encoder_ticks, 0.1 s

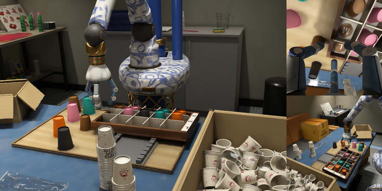R joints 9 29 -7 113 6 38 -83, 477 -108 109, 3 0 -100, 45 89 2, 53, tips 0 -35 147, 30 17 147, -30 17 147. Torso joints 500. Base. Camera 1575 227 546, -93 -15 -34, -14 99 -4
2156,2374,1973,3329,2119,2477,1103,53,0,-35,147,30,17,147,-30,17,147,500,0,0,2048

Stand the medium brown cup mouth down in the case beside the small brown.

2210,2428,1969,3254,2115,2509,1053,53,0,-35,147,30,18,146,-30,17,147,501,0,0,2048
